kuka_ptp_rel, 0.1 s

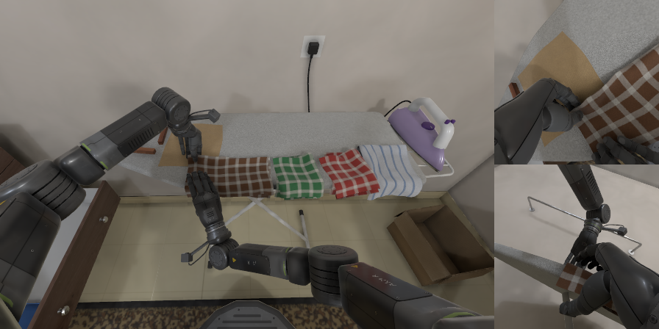R joints 35 -5 -94 51 -95 -70 138, 474 168 860, 88 42 -21, 19 9 98, 81, tips 14 -1 124, 21 95 125, 4 95 125, -13 95 122, -27 93 108. L joints 65 28 -65 73 56 -82 36, 557 171 905, -37 2 -93, -93 5 37, 0, tips 16 -49 122, 21 -63 125, 4 -64 124, -12 -60 122, -27 -63 109. Torso joints 346. Base. Head 0 49. Camera 76 2 1439, 65 0 -76, 0 -100 0

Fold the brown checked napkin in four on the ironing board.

R: PTP_REL {A1 0.26, A2 0.34, A3 0.20, A4 0.81, A5 0.23, A6 0.33, A7 -0.46}
R: GRIP(80.2)
L: GRIP(0.3)
